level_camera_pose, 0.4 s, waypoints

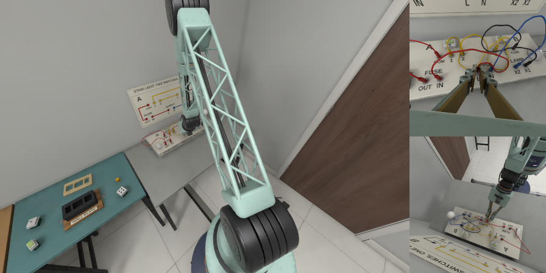R -167 743 830, -26 77 58, 92 1 40, 11. Base. Camera 1631, 0 69 72, 100 0 0
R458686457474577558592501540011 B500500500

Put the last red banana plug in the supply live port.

R458689457474577558592501540000
